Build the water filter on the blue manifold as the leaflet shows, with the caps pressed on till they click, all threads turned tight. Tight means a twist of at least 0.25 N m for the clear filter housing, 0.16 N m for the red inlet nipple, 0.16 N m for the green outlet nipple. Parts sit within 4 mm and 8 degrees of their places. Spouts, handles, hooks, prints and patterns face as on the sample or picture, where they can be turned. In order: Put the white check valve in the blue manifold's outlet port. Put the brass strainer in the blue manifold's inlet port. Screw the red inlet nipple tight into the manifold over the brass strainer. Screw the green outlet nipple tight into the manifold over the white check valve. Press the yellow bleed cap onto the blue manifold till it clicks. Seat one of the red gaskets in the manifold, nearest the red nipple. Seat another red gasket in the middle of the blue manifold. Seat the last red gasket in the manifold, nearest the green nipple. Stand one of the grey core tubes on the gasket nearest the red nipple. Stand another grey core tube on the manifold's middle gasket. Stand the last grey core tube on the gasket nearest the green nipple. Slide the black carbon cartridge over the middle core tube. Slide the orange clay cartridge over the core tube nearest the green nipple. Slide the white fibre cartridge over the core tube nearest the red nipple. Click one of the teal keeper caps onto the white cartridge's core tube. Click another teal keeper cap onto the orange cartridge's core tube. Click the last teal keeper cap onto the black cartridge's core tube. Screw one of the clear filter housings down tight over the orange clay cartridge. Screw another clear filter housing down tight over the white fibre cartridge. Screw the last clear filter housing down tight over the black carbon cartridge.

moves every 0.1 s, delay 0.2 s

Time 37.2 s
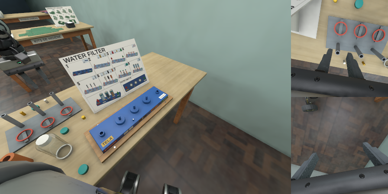C546 R621565270500600500518500598110e626532201 L378580340501600499436500423035e375533269 E515546

Re499500500 L455539518501483501500e510494525
L458537517501486501500
L461538516501487500500
L472530514502491501500
L484521510502496501500
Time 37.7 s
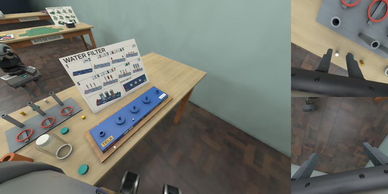C546 R621565270500600500518500598110e626532201 L355601347501600499462499408035e381531283 E515546

L493512506
L498504504501499500500
L500500502
hold
hold
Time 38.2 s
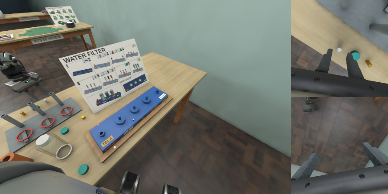C546 R621565270500600500518500598110e626532201 L350607350500600500466500406035e385535289 E515546

hold
L500508500
L500516500
L501519500
L500517500
L500510500
